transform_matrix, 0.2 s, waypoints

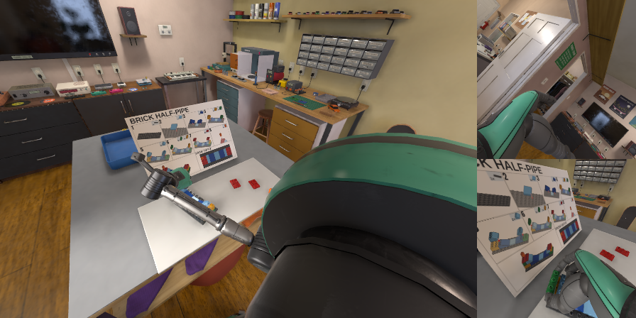R 542 -275 65, 51 4 -86, 7 -100 0, 27, tips 15 18 124, 16 75 125, 6 45 63, -10 42 56, -22 42 51. L 281 449 426, 84 -54 -2, -53 -82 -22, 96, tips 15 12 123, 21 -106 124, 4 -106 125, -13 -107 122, -28 -104 102. Base. Head -51 36. Camera 77 -68 553, 48 -63 -62, -78 -63 4
right matrix: 0.856 0.072 0.513 0.542 0.060 -0.997 0.039 -0.275 0.514 -0.002 -0.858 0.065; gripper: 0.027; thumb: 0.015 0.018 0.124; index: 0.016 0.075 0.125; middle: 0.006 0.045 0.063; ring: -0.010 0.042 0.056; little: -0.022 0.042 0.051
left matrix: -0.104 -0.531 0.841 0.281 -0.198 -0.818 -0.541 0.449 0.975 -0.223 -0.020 0.426; gripper: 0.096; thumb: 0.015 0.012 0.123; index: 0.021 -0.106 0.124; middle: 0.004 -0.106 0.125; ring: -0.013 -0.107 0.122; little: -0.028 -0.104 0.102
base: 0.000 0.000 0.000
head: -0.891 0.635

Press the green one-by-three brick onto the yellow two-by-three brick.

right matrix: 0.865 0.072 0.497 0.540 0.056 -0.997 0.046 -0.279 0.499 -0.012 -0.866 0.062; gripper: 0.012; thumb: 0.016 0.038 0.120; index: 0.017 0.056 0.121; middle: 0.006 0.044 0.063; ring: -0.010 0.042 0.057; little: -0.021 0.042 0.051
